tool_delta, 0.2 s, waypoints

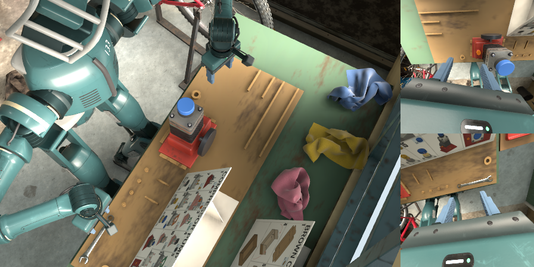R -295 1481 393, -1 100 1, -51 1 -86, 58. L 47 1376 807, -1 100 0, -71 -1 -71, 63. Base. Camera 1696, -1 91 40, 100 1 0

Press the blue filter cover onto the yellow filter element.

R500500500 L500499501500500501500
